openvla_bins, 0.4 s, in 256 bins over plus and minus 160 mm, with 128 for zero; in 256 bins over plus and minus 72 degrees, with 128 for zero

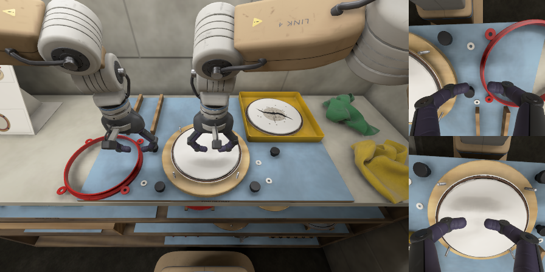R 20 43 490, 0 66 75, -100 1 -1, 27, tips 0 -25 130, 0 19 131. L -187 43 490, 0 66 75, -100 1 0, 27, tips 0 24 130, 0 -20 130. Base. Head 0 49. Camera 484, 0 -66 -75

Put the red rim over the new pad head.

129 128 128 128 128 128 42 128 129 128 128 126 128 128 128 128 128 128 128 42 128 127 127 128 131 127 128 128 128 128 128
